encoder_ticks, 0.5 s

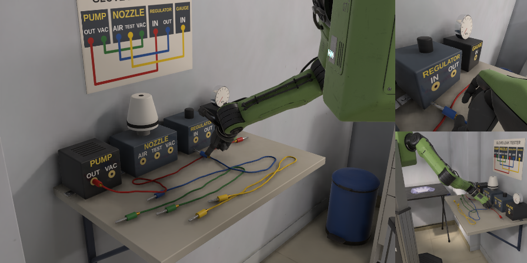R joints -26 51 94 -70 145, 313 -578 24, 44 -19 -88, -39 -92 0, 14, tips 17 26 106, 17 67 108, 6 44 75, -10 40 66. Torso joints 861. Base. Camera 314 613 570, 3 -93 -37, -100 -3 -1
1756,2623,3119,1248,3701,14,17,26,106,17,67,108,6,44,75,-10,40,66,861,0,0,2048

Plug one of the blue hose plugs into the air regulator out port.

1862,2561,3013,1254,3639,14,17,26,106,17,67,108,6,44,75,-10,40,66,861,0,0,2048
